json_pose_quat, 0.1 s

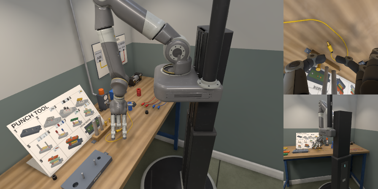R 394 44 60, 18 4 -98, -28 96 -1, 27, tips 0 -26 158, 30 123 158, 0 24 160, -30 123 158. Base. Camera 142 784 693, 11 -86 -50, -99 -9 -6
{"arm": {"position": [0.394, 0.044, 0.060], "rotation": [0.094, -0.144, 0.985, 0.008], "gripper": 0.027, "thumb": [0.000, -0.026, 0.158], "index": [0.030, 0.123, 0.158], "middle": [0.000, 0.024, 0.160], "ring": [-0.030, 0.123, 0.158]}, "base": [0.000, 0.000, 0.000]}

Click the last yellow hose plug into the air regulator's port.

{"arm": {"position": [0.394, 0.045, 0.048], "rotation": [0.096, -0.147, 0.984, 0.013], "index": [0.030, 0.125, 0.156], "ring": [-0.030, 0.125, 0.157]}}
